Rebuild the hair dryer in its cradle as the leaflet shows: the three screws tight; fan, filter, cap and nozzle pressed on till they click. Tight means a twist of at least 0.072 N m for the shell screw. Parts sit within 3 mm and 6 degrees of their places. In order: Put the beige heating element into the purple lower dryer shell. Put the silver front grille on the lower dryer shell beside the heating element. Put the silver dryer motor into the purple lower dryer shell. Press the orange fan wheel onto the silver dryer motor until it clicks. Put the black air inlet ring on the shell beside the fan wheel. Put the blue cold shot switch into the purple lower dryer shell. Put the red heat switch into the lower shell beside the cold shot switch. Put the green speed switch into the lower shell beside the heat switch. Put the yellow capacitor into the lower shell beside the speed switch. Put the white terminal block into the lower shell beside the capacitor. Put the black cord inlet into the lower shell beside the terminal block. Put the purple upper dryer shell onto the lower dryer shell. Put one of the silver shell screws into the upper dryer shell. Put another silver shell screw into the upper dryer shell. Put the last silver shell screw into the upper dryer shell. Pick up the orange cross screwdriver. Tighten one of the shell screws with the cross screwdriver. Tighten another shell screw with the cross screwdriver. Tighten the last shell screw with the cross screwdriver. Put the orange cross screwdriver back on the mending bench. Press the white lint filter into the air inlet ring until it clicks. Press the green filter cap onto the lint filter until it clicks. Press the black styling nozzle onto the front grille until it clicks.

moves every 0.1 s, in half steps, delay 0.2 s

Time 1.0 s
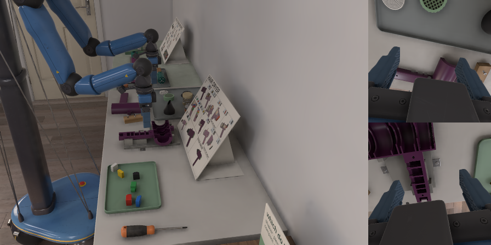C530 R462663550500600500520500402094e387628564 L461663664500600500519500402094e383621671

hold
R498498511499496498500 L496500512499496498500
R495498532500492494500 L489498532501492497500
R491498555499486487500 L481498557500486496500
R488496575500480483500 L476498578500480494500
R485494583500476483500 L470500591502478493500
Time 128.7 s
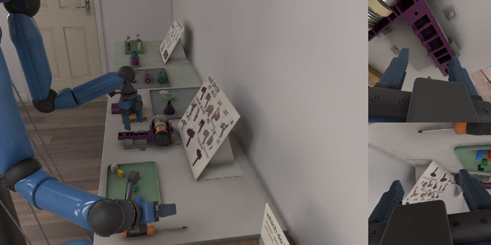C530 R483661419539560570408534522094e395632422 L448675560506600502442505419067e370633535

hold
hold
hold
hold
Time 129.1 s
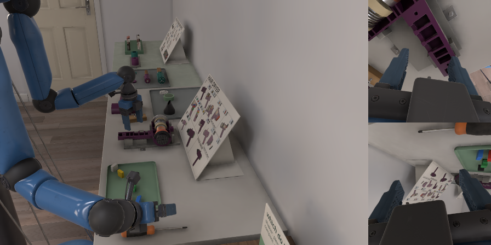C530 R483661419539560570408534522094e395632422 L448675560506600502442505419067e370633535

hold
hold
hold
hold
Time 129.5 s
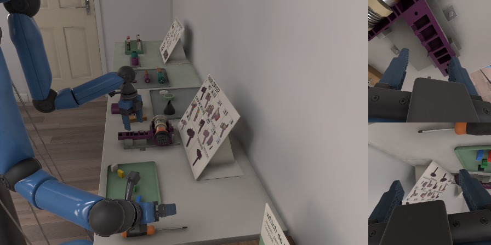C530 R483661419539560570408534522094e395632422 L448675560506600502442505419067e370633535

hold
hold
hold
hold
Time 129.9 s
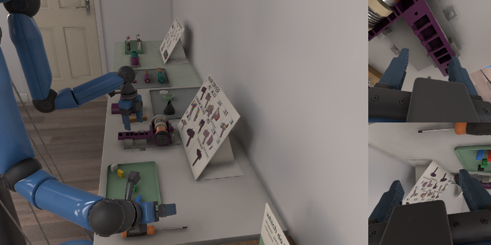C530 R483661419539560570408534522094e395632422 L448675560506600502442505419067e370633535

hold
hold
hold
hold
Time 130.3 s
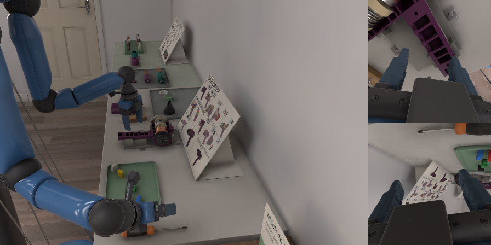C530 R483661419539560570408534522094e395632422 L448675560506600502442505419067e370633535

hold
hold
hold
hold
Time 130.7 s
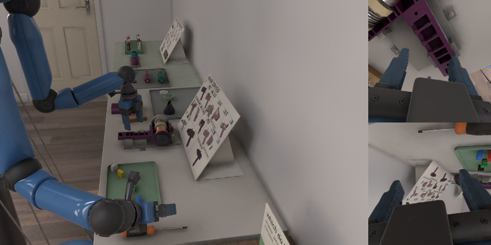C530 R483661419539560570408534522094e395632422 L448675560506600502442505419067e370633535

hold
hold
hold
hold
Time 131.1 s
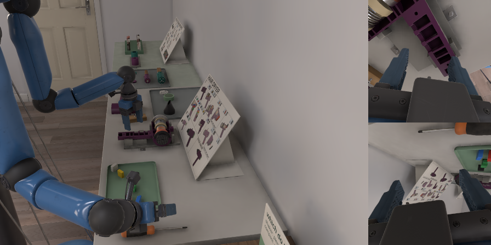C530 R483661419539560570408534522094e395632422 L448675560506600502442505419067e370633535

hold
hold
hold
hold
